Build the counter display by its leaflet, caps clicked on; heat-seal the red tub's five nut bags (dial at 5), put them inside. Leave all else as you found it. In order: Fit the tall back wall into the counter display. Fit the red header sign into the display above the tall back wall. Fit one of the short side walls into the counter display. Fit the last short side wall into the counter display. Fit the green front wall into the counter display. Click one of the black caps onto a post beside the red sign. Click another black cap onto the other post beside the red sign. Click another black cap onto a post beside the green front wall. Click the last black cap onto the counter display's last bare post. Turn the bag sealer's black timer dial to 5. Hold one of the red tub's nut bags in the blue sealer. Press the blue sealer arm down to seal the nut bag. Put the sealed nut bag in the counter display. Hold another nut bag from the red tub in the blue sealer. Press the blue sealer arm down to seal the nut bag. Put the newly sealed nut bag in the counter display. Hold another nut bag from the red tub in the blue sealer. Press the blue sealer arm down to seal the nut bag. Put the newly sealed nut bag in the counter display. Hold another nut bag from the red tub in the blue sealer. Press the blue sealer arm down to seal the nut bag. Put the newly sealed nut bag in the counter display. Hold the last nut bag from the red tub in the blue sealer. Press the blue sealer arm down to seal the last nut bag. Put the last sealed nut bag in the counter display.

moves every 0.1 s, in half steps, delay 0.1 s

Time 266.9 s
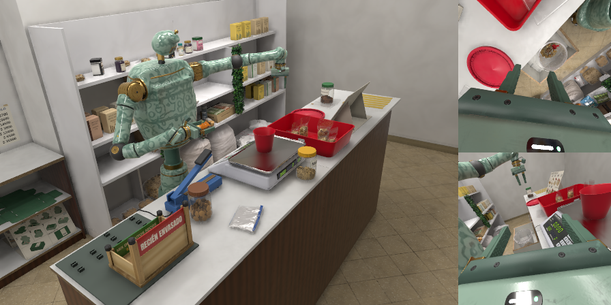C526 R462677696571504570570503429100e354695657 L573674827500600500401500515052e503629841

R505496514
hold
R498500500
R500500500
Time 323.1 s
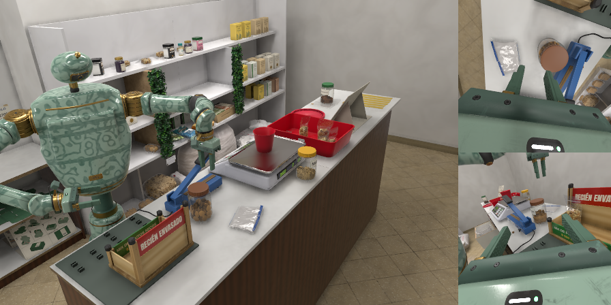C526 R363687548595503530530500405100e247649533 L472674569500600500418500557038e459631639

L575498582
L577500583500498500503
L577500583502498500500
L575500582502496498503
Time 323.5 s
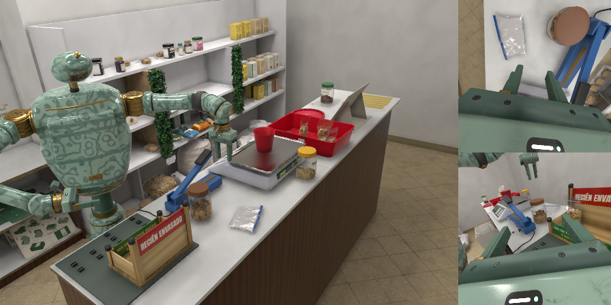C526 R363687548595503530530500405100e247649533 L490674589499600500417500556047e460631652

L575498582
L577498585500498498503
L575500584500498500500
L575500582500496500500
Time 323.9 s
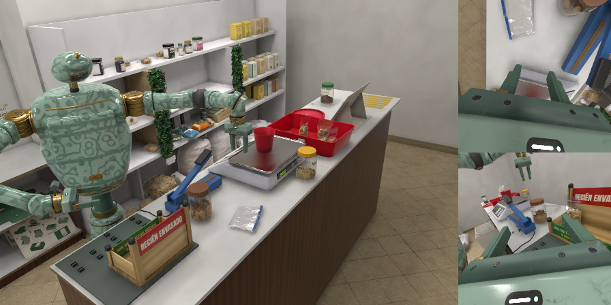C526 R363687548595503530530500405100e247649533 L504674604500600500416500554050e459631659

L566500570
L551500553
L530498532
L511498513500500498503
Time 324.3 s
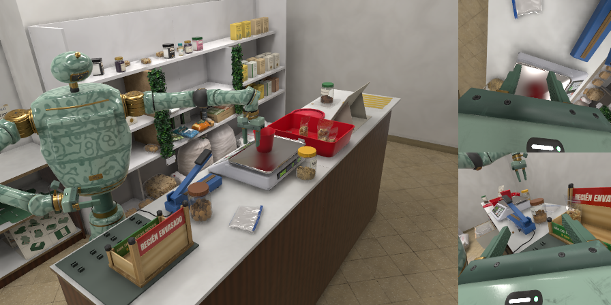C526 R363687548595503530530500405100e247649533 L516674616499600500415500553050e459631660

hold
hold
hold
hold
hold
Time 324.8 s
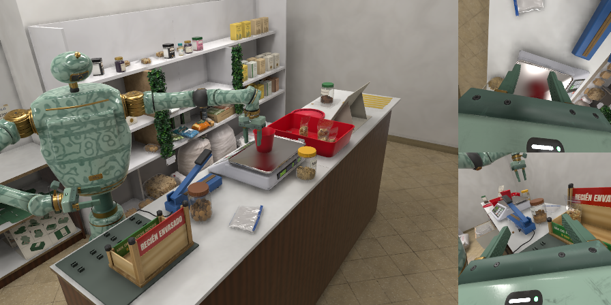C526 R363687548595503530530500405100e247649533 L516674616500600500415500553053e459631660

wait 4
B499501500
B498503500
B496505500
B494508500
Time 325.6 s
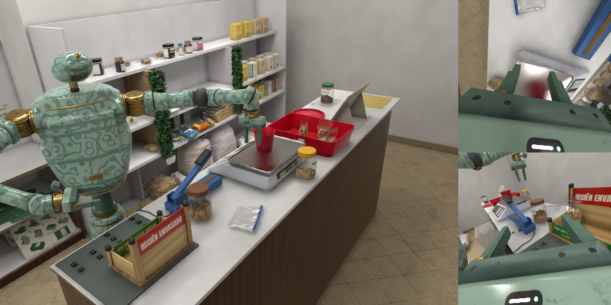C526 R363687549595503530530500405100e247649535 L516674617500600500415500553053e460631661

L500500502 B493510500
B491512500
B490514500
B488516500
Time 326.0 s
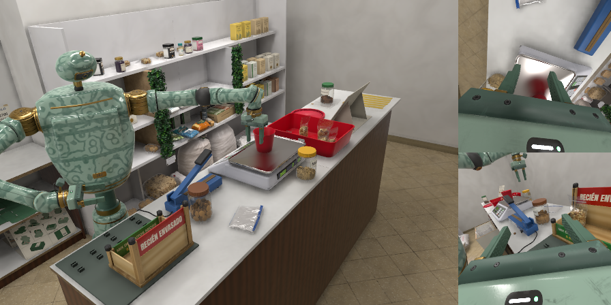C526 R367687555595503530530500405100e251649540 L520674623500600500415500553053e463631667

B487518500
B485520499
B484522499
B482524500
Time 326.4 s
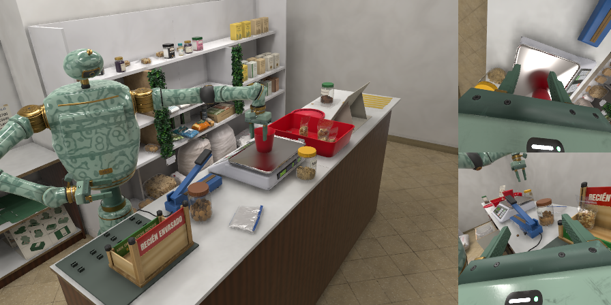C526 R372687563595503530530500404100e256649549 L525674631500600500415500553053e469631675

B481526500
B480528500
B479529500
B478530500
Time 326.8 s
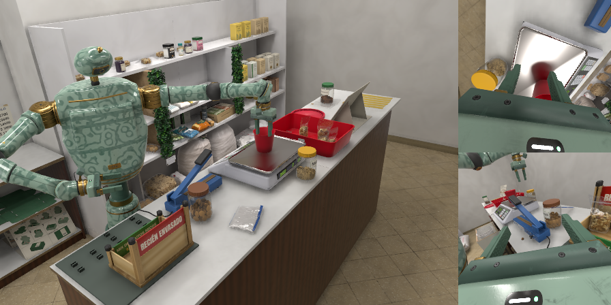C526 R379687575595503530530500404100e263649561 L532674643500600500415500553053e476631688

B477531500
B476533500
B476534499
B475535499
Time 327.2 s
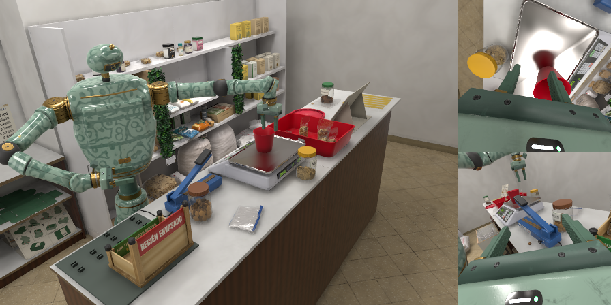C526 R388687589595503530530500404100e272649575 L541674658500600500415500553053e485631702

B474535500
B473536500
B473537500
B473538500
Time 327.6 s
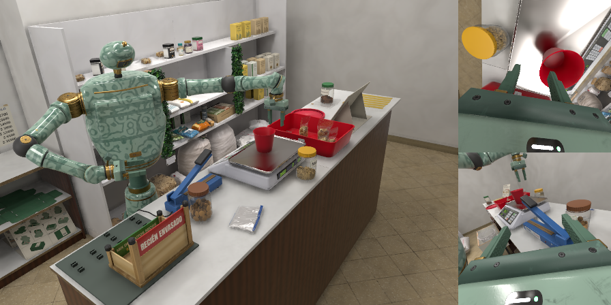C526 R398687606596503529529500404100e282649592 L551674674500600500415500553053e495631718

B473538500
B472538499
B472538499
B472538500
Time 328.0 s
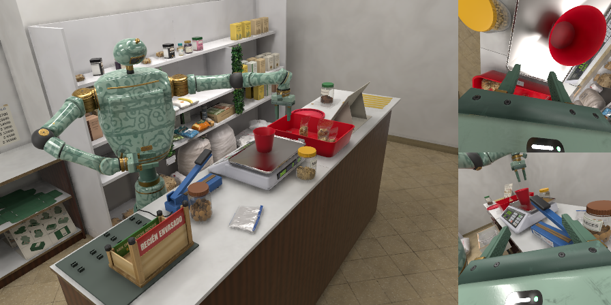C526 R408687622596503529529500404100e292649609 L561674690500600500416500554053e505631735

B472537500
B473537500
B473537500
B473536500
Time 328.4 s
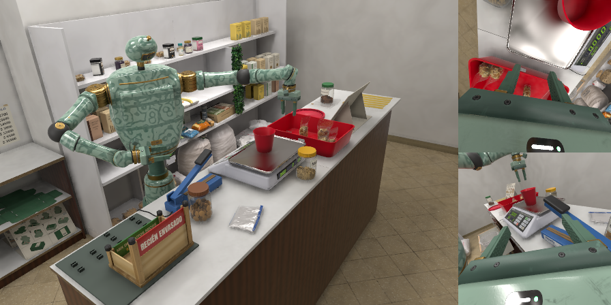C526 R419687639596503529529500404100e302649626 L572674707500600500416500554053e516631752

B474536499
B475535499
B475534500
B476532500
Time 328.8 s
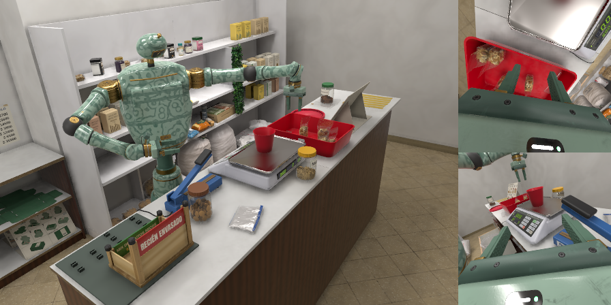C526 R428687655596503529529500404100e312649641 L581674723500600500416500554053e525631767

B477531500
B478530500
B479529500
B480528500
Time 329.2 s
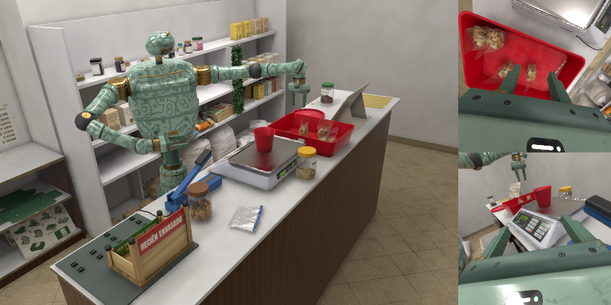C526 R436687669596503529529500404100e320649655 L589674736500600500416500554053e533631781

B481526500
B483524499
B484522499
B485520500
